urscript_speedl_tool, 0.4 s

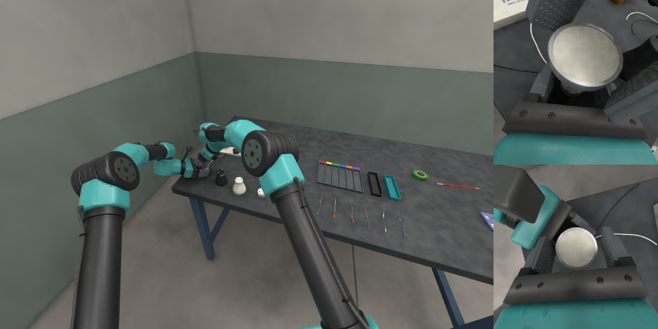R -213 576 733, -59 78 23, 37 1 93, 74. L -215 638 728, 83 41 39, 42 -1 -91, 62. Camera 1511, 0 64 77, 100 0 0

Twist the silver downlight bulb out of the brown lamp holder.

speedl(in_tool([0.002, -0.001, 0.000, 0.00, 0.00, 0.00]), a=5) # right
rq_move(106) # right
speedl(in_tool([-0.001, -0.003, 0.005, 0.00, -0.01, -0.02]), a=5) # left
rq_move(163) # left
